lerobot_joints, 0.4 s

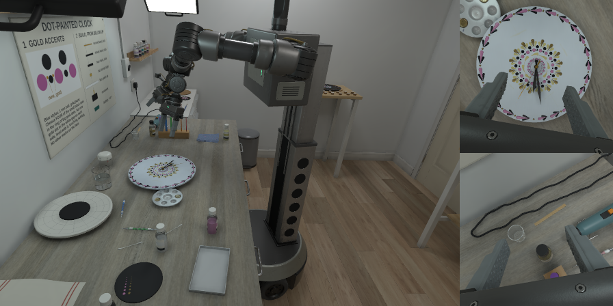R joints 96 47 -125 108 -58 -51 -2, 590 -426 963, 61 -35 -71, -50 -87 0, 70. L joints 100 -11 -119 89 -73 -5 43, 525 11 963, 29 18 -94, 55 -83 0, 70. Torso joints 813. Base. Camera 534 1137 1436, -23 -86 -46, -97 23 5
{"right_j1.pos": 95.6, "right_j2.pos": 47.0, "right_j3.pos": -124.8, "right_j4.pos": 108.3, "right_j5.pos": -58.0, "right_j6.pos": -50.5, "right_j7.pos": -2.1, "right_grip.pos": 64, "left_j1.pos": 99.6, "left_j2.pos": -10.7, "left_j3.pos": -119.0, "left_j4.pos": 89.1, "left_j5.pos": -72.8, "left_j6.pos": -4.9, "left_j7.pos": 42.9, "left_grip.pos": 64, "t1.pos": 813.0, "forward.pos": 0.0, "left.pos": 0.0, "turn_left.pos": 0.0}

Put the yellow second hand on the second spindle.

{"done": true}
